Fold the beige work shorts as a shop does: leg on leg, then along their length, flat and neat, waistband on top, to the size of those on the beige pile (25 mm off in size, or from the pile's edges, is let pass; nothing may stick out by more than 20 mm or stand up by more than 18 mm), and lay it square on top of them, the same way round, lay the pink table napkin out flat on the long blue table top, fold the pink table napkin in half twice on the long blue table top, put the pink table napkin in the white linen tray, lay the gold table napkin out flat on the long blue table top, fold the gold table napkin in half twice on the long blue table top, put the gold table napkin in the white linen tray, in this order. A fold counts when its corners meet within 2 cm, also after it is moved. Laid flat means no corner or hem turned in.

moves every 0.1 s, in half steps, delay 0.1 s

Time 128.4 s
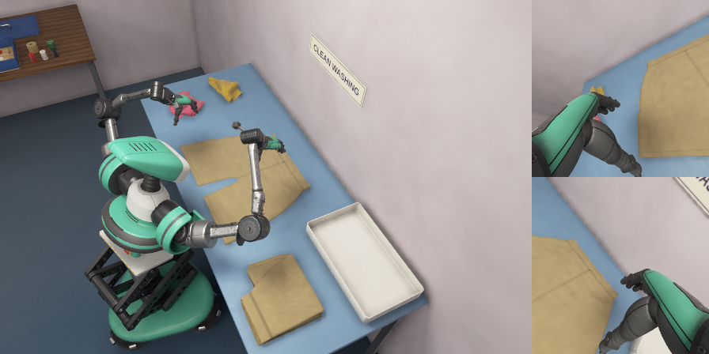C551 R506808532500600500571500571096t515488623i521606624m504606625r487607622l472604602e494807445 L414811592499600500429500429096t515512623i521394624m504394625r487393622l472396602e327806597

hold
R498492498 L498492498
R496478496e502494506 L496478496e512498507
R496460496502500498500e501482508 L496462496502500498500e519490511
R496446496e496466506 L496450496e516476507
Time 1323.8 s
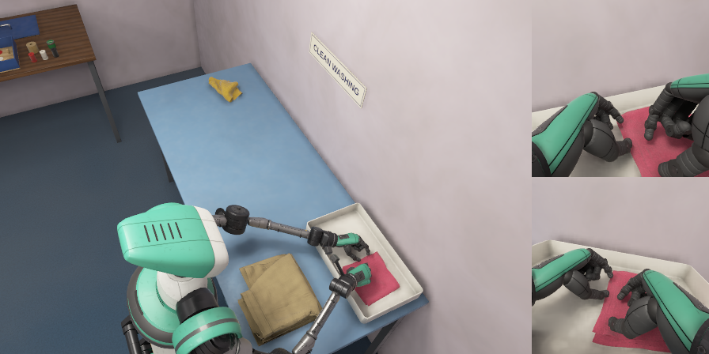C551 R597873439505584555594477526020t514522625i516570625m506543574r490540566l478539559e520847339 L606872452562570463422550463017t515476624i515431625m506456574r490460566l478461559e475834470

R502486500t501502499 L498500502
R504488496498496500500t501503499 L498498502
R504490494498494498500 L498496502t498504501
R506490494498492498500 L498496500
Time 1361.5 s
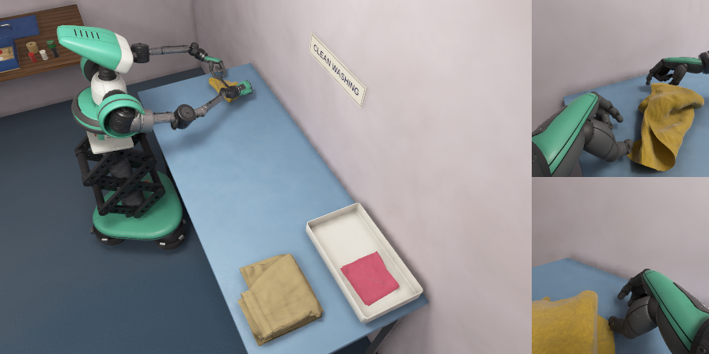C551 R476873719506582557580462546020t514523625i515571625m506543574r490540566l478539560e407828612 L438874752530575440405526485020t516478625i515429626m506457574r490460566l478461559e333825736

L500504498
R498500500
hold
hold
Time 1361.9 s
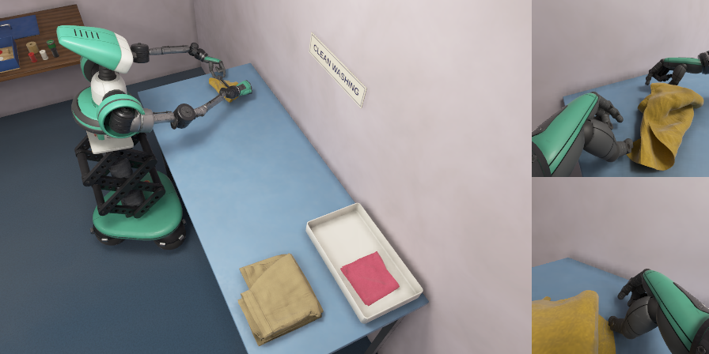C551 R476874719506582557580462546020t514523625i515571625m506543574r490540566l478539560e406828612 L438874752530575440405526485019t516477624i515429626m506457574r490460566l478461559e333825736

Lt498502500
L500502498
hold
Lt498502500
R500500500
hold
R500502502
L500504498
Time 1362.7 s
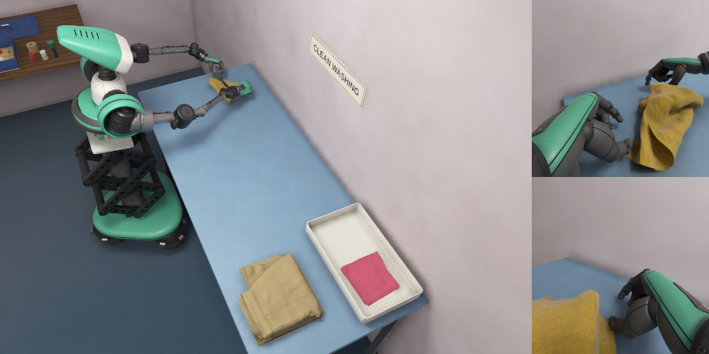C551 R476874719506582557580462546020t514523625i515571625m506543574r490540566l478539560e406828612 L438874752530575440405526485019t516477624i515429626m506457574r490460566l478461559e332825736

Lt497503500
Rt500499500
Rt501499500
Rt501498500
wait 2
R498502500
hold
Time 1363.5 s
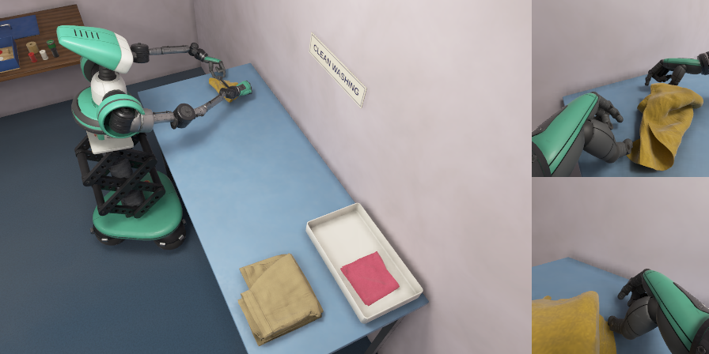C551 R476874720506582557580462546020t516523624i515571625m506543574r490540566l478539560e406828613 L438874752530575440405526485019t515477624i515429626m506457574r490460566l478461559e332825736

R500502500t499498500 Lt497504501
hold
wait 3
R500502502 L500504500
hold
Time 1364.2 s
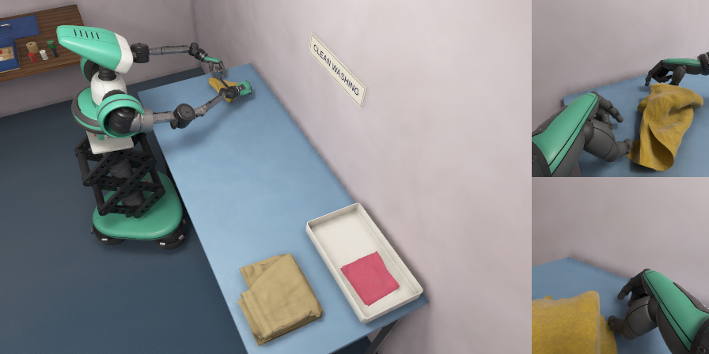C551 R475874720506582557580462546020t516523624i515571625m506543574r490540566l478539560e406828613 L438874752530575440405526485019t515477624i515429626m506457574r490460566l478461559e332825736

Rt498497501
Lt497505500
hold
R500504500
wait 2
R502504496
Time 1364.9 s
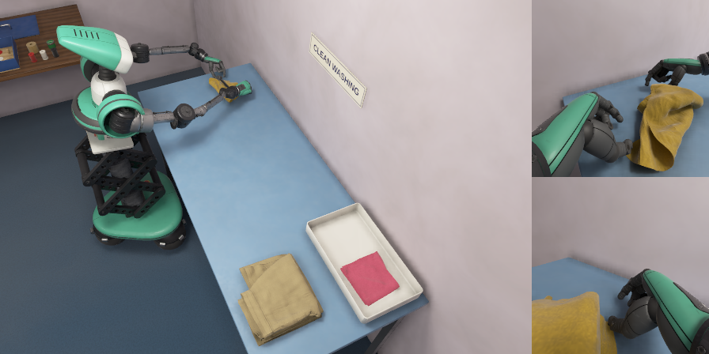C551 R475874720505582557580462546020t515523625i515571625m506543574r490540566l478539560e406828613 L438874752530575440405526485020t515478624i515429626m506457574r490460566l478461559e333825736

R503504490
R503504484
R503506480
R503508480t497496500
